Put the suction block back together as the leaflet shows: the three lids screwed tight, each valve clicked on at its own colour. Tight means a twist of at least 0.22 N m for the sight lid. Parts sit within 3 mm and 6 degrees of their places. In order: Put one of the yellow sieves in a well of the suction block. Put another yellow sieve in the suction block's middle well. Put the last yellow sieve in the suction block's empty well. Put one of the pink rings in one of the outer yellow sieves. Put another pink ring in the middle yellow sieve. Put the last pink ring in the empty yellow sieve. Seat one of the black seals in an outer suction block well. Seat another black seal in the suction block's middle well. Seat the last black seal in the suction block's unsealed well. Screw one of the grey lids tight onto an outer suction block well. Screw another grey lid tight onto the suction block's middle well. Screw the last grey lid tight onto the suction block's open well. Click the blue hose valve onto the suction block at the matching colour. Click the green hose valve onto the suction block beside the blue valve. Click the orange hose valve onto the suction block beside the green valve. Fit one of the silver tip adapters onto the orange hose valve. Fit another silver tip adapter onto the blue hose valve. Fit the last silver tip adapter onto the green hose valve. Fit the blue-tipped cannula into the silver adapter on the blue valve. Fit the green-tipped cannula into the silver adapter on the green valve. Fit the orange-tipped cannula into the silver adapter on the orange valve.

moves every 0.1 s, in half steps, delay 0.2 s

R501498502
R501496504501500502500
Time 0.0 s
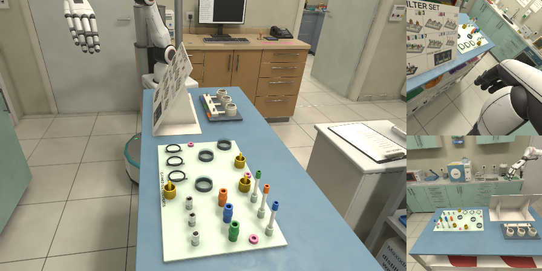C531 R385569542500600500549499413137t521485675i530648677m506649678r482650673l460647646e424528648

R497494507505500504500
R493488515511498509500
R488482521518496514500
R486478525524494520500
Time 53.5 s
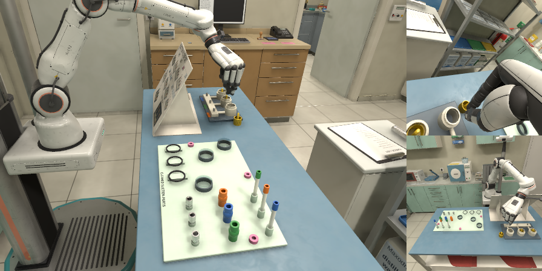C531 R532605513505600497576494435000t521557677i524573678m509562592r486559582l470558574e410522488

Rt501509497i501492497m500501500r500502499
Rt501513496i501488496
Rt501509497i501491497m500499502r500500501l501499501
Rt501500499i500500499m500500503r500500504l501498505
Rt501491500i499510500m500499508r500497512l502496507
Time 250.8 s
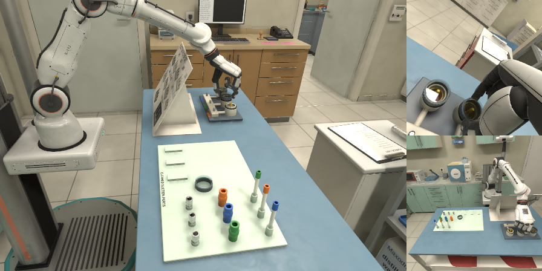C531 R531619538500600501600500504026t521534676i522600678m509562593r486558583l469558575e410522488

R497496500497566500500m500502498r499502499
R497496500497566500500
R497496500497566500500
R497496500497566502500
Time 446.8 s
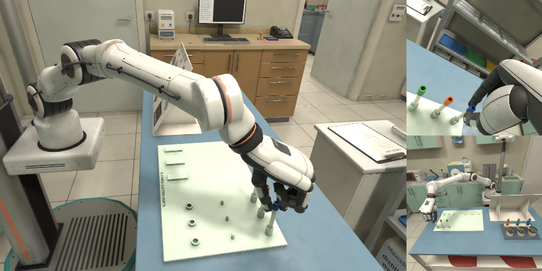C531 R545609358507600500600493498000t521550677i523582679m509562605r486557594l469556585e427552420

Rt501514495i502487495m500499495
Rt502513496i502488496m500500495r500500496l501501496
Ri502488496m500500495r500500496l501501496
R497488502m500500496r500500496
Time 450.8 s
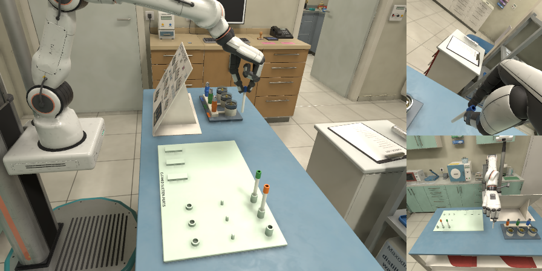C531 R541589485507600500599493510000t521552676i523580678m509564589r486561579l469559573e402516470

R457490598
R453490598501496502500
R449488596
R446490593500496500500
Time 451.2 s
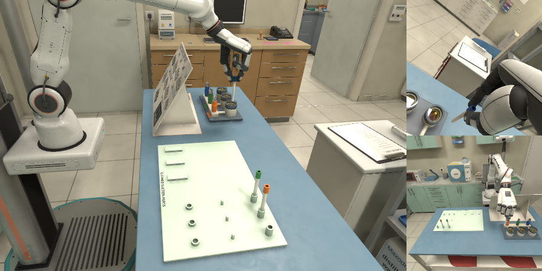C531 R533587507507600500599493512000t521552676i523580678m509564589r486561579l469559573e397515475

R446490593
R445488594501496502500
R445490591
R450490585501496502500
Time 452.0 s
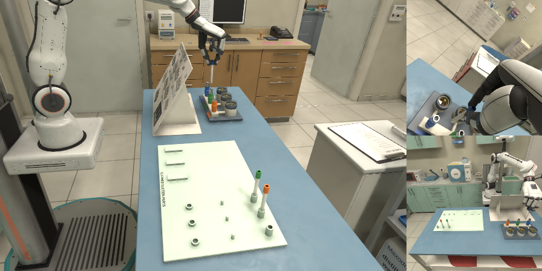C531 R512583547507600499598493516000t521552676i523580678m509564589r486561579l469559573e389513481

hold
hold
hold
hold
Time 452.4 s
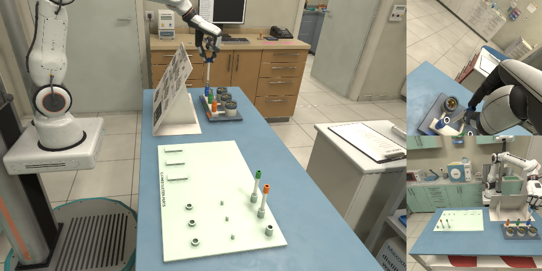C531 R509583552507600500598493516000t521552676i523580678m509564589r486561579l469559573e389513482

hold
R498498494
hold
R498500494
Rt503512496
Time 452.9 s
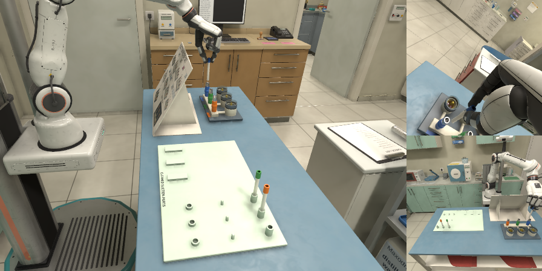C531 R509583552507600500598494516000t521552676i523580678m509564589r486561579l469559573e389513482

hold
hold
R496498505
R495500514500500497500
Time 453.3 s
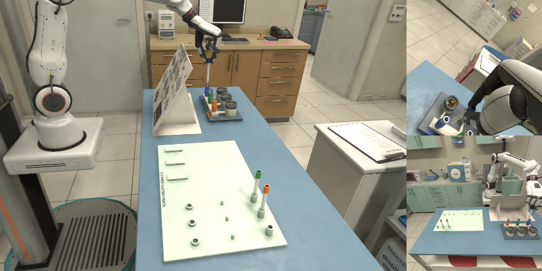C531 R509583552507600500598494516000t522552676i523580678m509564589r486561579l469559573e389513482

R494504516
R493504515
R496506508
R498506501
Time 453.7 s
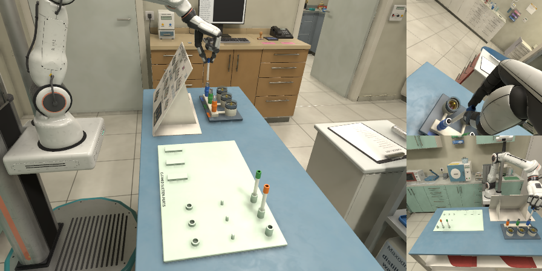C531 R509584554508600500598492516000t522552676i523580678m509564589r486561579l469559573e389513483

R498510497
R498510497
hold
hold
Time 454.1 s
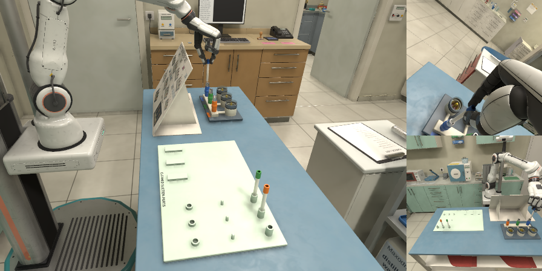C531 R508586556508600500598493516000t522552676i523580678m509564589r486561579l469559573e390514484

hold
R498504497
R498508497
R498512497
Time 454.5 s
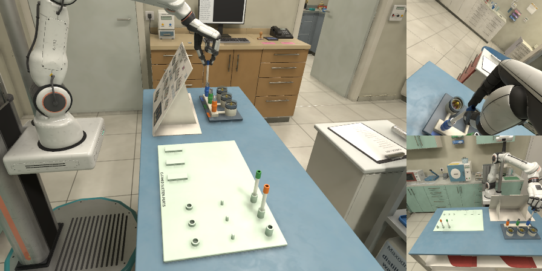C531 R508587556508600500598492516000t522552676i523580678m509564589r486561579l469559573e390514484

R498514497
R498514497
hold
hold
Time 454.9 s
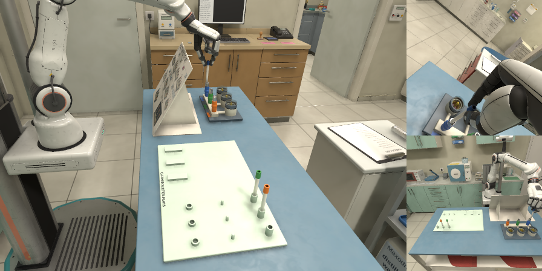C531 R508588556508600500598492516000t522553676i523581678m509564589r486561579l469559573e390514483

hold
R499506498
R499500498498500501500
R498494497498500497500
R498488497497500492500
hold
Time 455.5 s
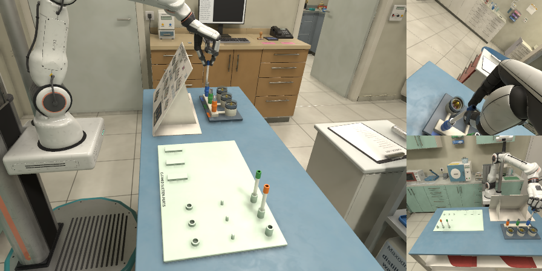C531 R509587556508600500598492517000t522552676i523581678m509564589r486561579l469559573e390514484

hold
hold
R498500497
R498502494
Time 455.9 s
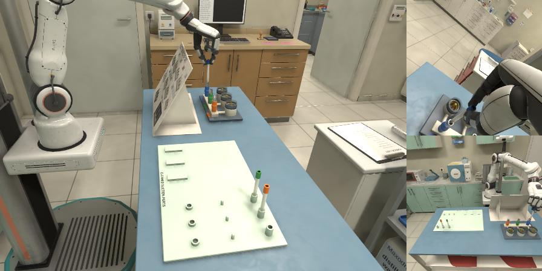C531 R509586555511599498598489517000t522552676i523581678m509564589r486561579l469559573e389513483

R498502494
R498502497
R499504498
R499506498
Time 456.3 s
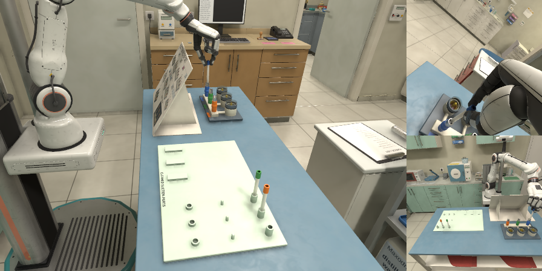C531 R509587555511599498598489517000t522552676i523581678m509564589r486561579l469559573e389513483

R498506497
R498506497
hold
hold
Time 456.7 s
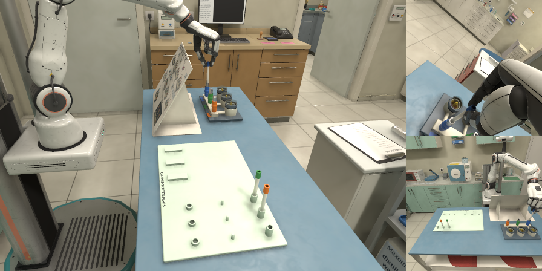C531 R508588555511599498598489517000t522552676i523581678m509564589r486561579l469559573e389513483

hold
R498502497t501511497i501487495
R498506497
R499508498
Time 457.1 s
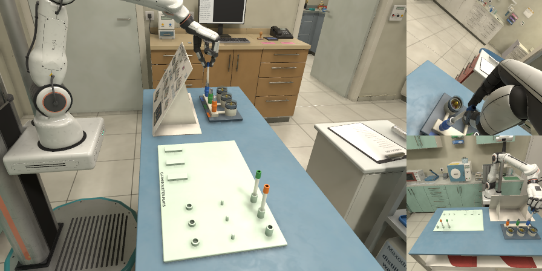C531 R509589555511599498598489517000t522552676i523581678m509564589r486561579l469559573e389513483

R500506497
hold
R498500497
hold
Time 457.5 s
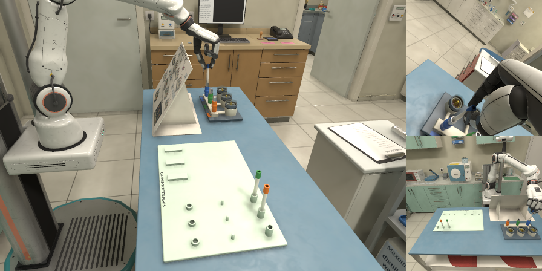C531 R509591555511599498598489517000t522551676i523580678m509564589r486561579l469559573e389513483

hold
Rt501509498i501491498
Rt500503499i500497499
Rt500499500i500501500
Rt500498500
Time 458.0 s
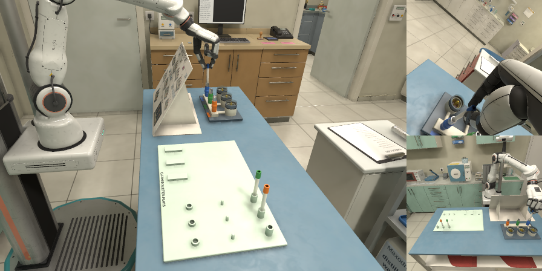C531 R508591555511599498598489517000t522551676i523580678m509564589r486561579l469559573e389513483

Rt500498500i500502500
Rt501498500i500502500
Rt500495500i499506500m500499502r500499502l500499502
Ri499506500m500500503l501498505
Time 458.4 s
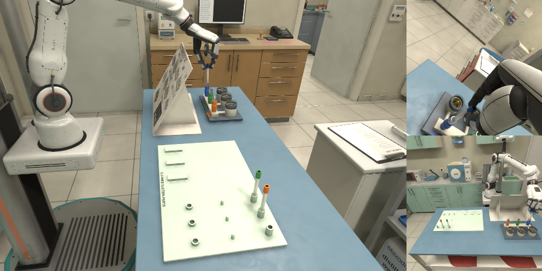C531 R508591555511599498598489517003t521549677i523582678m509564589r486561579l469559573e389513483

Rm500498510r500497508l500498504
Rm499499506r500498506l501498508
R499496498i500501500m499499510
R499486498m499500508r500498505l501499506
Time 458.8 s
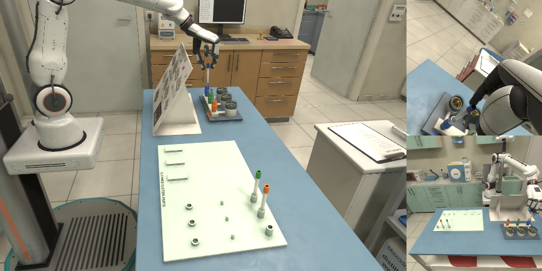C531 R508591555511599498598489517010t521544677i522588678m510563593r486559583l469557576e389513483

R498472497
R500450493r500499504
R501440484m500500502r500500503
R509452454r500501502
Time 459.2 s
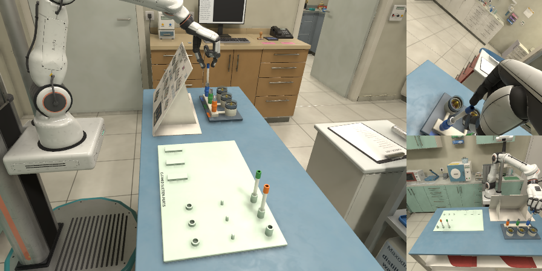C531 R508588555511599498598489517010t521544677i522589678m509562604r486556590l470555584e389513483

R514478421r500501502
R518500398l500500501
R519510393
R518514396501500502500
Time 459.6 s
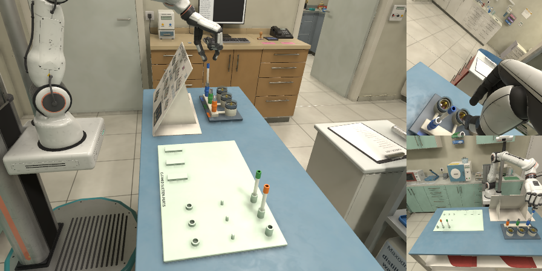C531 R510580546511599498598489517010t521544677i522589678m509562605r486557593l470556584e386512479

R520514394
R520512392
R518514396
R519514393500502500500
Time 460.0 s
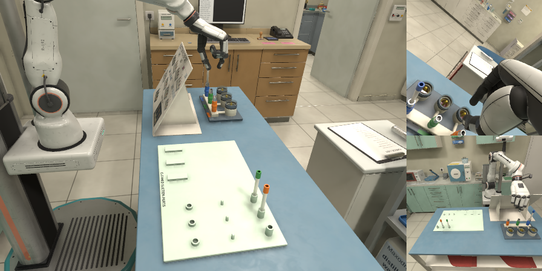C531 R515582523511599499598490517010t521544677i522589678m509562606r486557594l469556585e382511473

R518514396
R519514393
R518514396
R519514393498502501500
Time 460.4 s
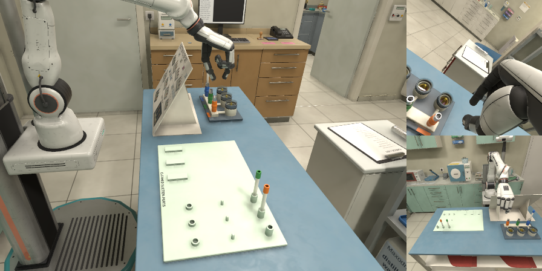C531 R519586501510599500598490517010t521544677i522589678m509562606r486557594l469556585e380511470

R518514396
R518514396500500500500
R518514396500500500500
R518514396
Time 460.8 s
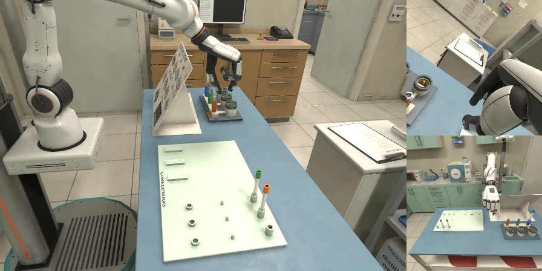C531 R523589478510600500598491516010t521544677i522589678m509562606r486557594l469556585e383511468

R517516397
R518514396500502500500
R520514394
R518514396
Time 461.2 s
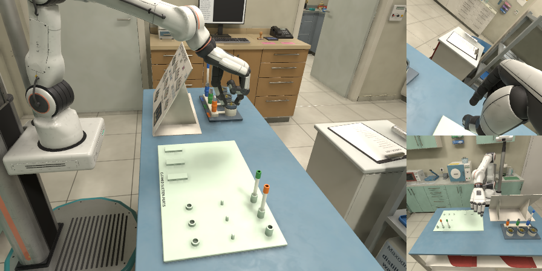C531 R527592455510600500598491517010t521544677i522589678m509562606r486557594l469556585e390512464

R517516394
R518516396498500501500
R518514396
R518514398500502500500
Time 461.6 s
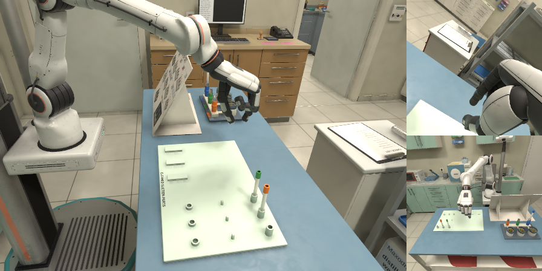C531 R531596433509600501598491516010t521544677i522589678m509562606r486557594l469556585e399516457

R518514396
R518516396
R518514398
R517512407
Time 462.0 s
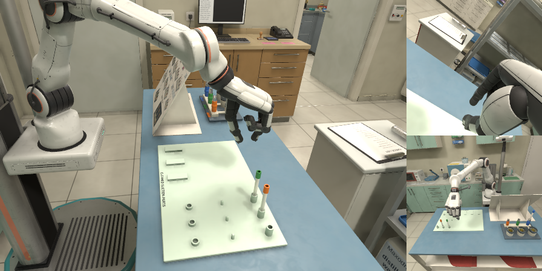C531 R535599410508600501598492516010t521544677i522589678m509562606r486557594l469556585e409522447

R513510419500502500500
R510506441
R506502464
R501500484
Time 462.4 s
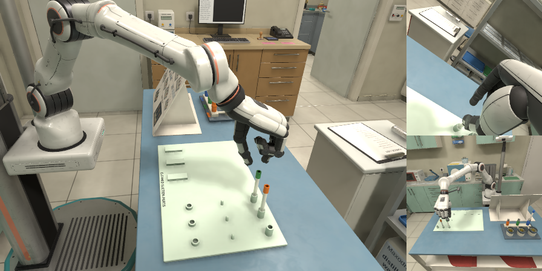C531 R539602390507600502599492515010t521544677i522589678m509562606r486557594l469556585e417532436

hold
hold
hold
hold
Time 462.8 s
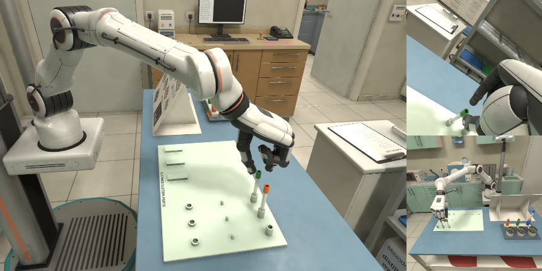C531 R540603384507600502599492515010t521544677i522589678m509562606r486557594l469556585e419535432

R498496504
R497496507
hold
hold
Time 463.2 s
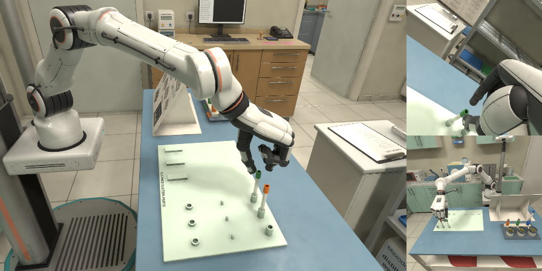C531 R540603384508600501599492515010t521544677i522589678m509562606r486557594l469556585e419534433

R497498502
R495504504
R495512504
R497518502
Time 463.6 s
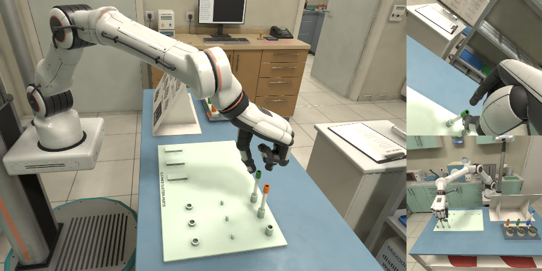C531 R540603385508600501599492515010t521544677i522589678m509562606r486557594l469556585e419534433

R497520502
R497518502
R497514502
hold
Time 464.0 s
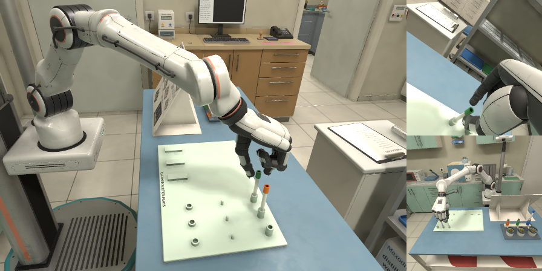C531 R540608385508600501599492515010t521544677i522589678m509562606r486557594l469556585e419534433

hold
R498496501
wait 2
R497498500
R499498498
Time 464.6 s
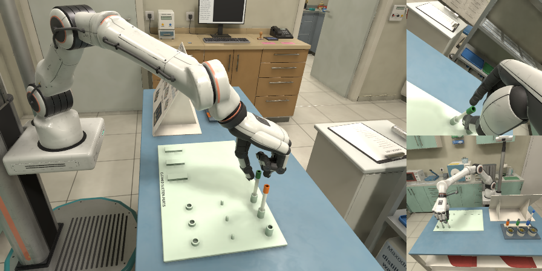C531 R540609385508600501599492515010t521544677i522589678m509562606r486557594l469556585e419534433

hold
R498496501
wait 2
Rt500503500i500498500
Rt500505500i500495500
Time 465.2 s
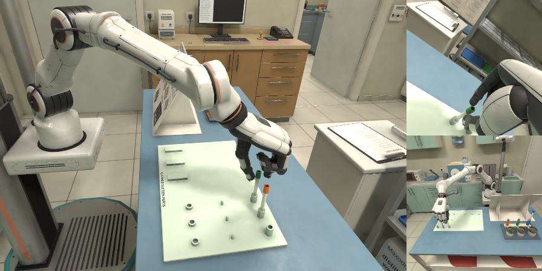C531 R540609385508600501599492515010t521544677i522589678m509562606r486557594l469556585e419535433

hold
Rt500504500i500495500
Rt500504500i500495500
Rt500504500i501495500
Rt499500500i500499500
